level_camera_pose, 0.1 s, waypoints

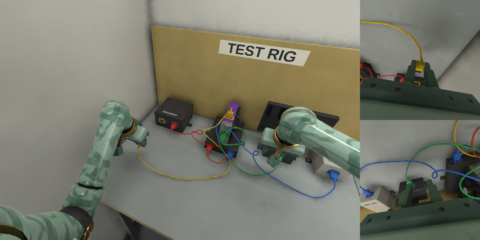R 321 480 376, 15 93 33, -90 -1 44, 36. L -154 506 445, 15 94 31, -90 0 43, 20. Base. Head 25 41. Camera 598, 0 66 75, 100 0 0
R580620344515593533410499544036 L462627361515594531410500543020 B500500500 E500500

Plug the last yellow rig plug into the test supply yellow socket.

L464628367515594532409500542000 E499501
